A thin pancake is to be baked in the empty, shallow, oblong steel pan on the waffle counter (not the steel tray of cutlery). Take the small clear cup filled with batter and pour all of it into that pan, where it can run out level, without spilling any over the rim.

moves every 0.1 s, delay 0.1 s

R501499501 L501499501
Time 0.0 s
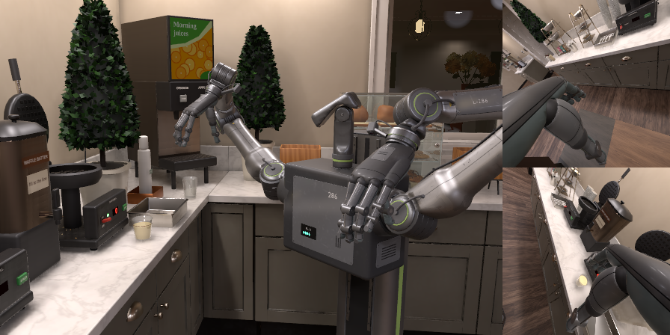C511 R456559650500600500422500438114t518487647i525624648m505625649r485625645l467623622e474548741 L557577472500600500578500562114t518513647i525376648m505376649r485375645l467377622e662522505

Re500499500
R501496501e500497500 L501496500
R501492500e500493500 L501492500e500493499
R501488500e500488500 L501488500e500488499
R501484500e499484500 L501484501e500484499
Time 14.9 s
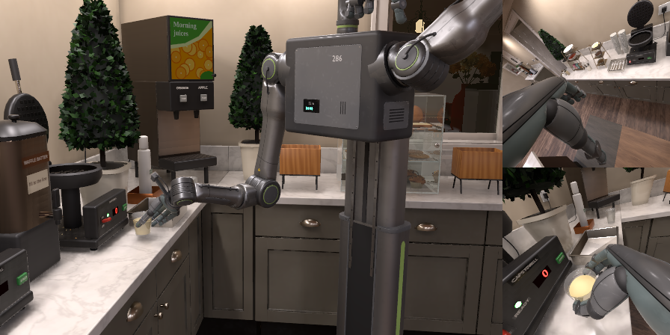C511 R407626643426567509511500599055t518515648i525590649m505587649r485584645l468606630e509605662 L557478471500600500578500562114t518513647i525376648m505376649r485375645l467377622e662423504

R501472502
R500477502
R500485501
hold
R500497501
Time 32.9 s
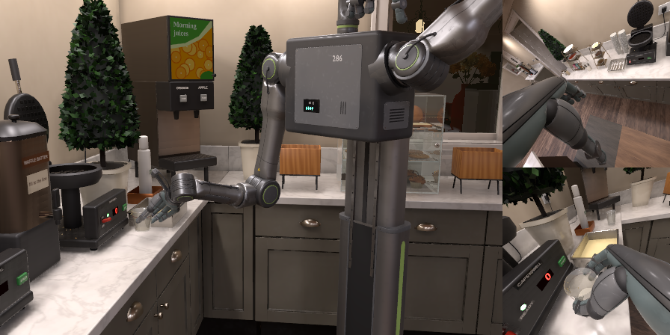C511 R407623642426567508511500599055t518516648i525591649m505587650r486582645l468606630e508605662 L557478472500600500578500562114t518513647i525376648m505376649r485375645l467377622e662424504

hold
R500500502
R500500503
hold
hold
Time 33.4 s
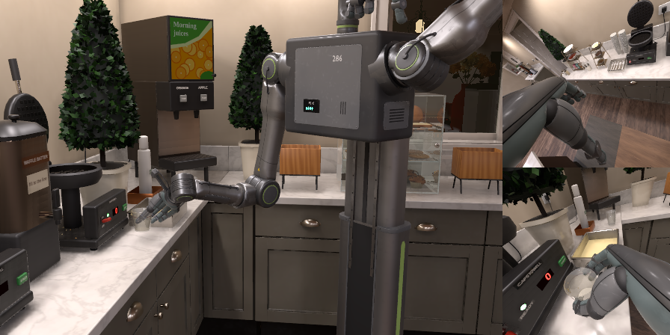C511 R407624642426567508511500599055t518516648i525591649m505587650r486582645l468606630e508605662 L557478471500600500578500562114t518513647i525376648m505376649r485375645l467377622e662424504

hold
R500503501
R500507501
R500511501
R500513501
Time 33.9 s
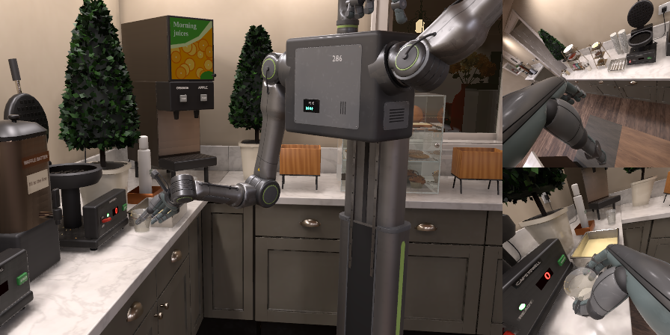C511 R406625643426567508511500599055t518516648i525591649m505587650r486582645l468606630e508605662 L557478471500600500578500562114t518513647i525376648m505376649r485375645l467377622e662423504

R500514501
R501514501
R501511501
R501507501t500512499i500493499m500495499l500501500
R500504501t500504500i500498500m500498500
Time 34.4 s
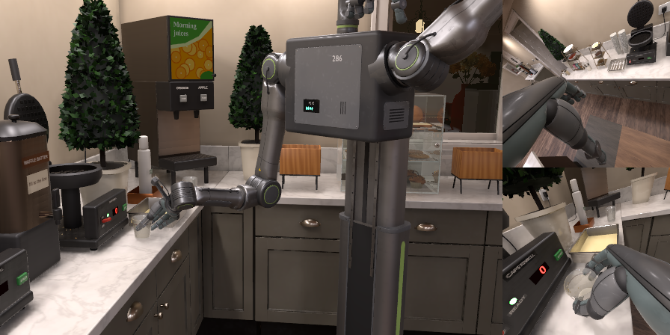C511 R406630643426567509511500599055t518516648i525591649m505587650r486582645l468606630e509605662 L557478471500600500578500562114t518513647i525376648m505376649r485375645l467377622e662423504

Rt500499500i500501500m500501500
Rr500501500
Ri500501500m500501500r500502500l500501500
Rt500499500i500501500m500501500
Rt500498500i500503500m500503500r500504500l500503499
